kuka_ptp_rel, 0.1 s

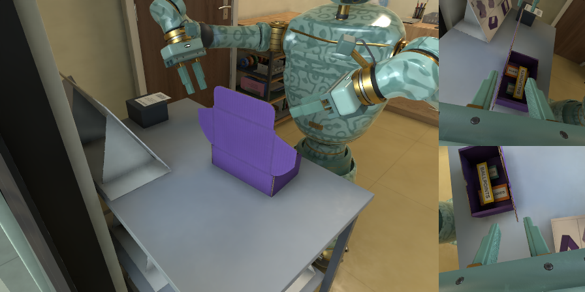R joints 108 33 -63 68 145 -122 -6, 630 -171 230, 2 47 -88, 100 -3 1, 35. L joints 101 35 -54 68 152 -104 -14, 632 143 274, 1 -83 -56, -100 -6 7, 42. Torso joints 190. Base. Camera 1149 375 534, -62 -55 -55, -67 75 0

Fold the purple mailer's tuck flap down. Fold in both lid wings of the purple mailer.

R: PTP_REL {A1 0.03, A2 0.02, A3 -0.01, A4 0.15, A5 0.00, A6 0.03, A7 0.11}
L: PTP_REL {A1 -0.42, A2 -0.16, A3 0.49, A4 -0.39, A5 0.32, A6 0.11, A7 -1.13}
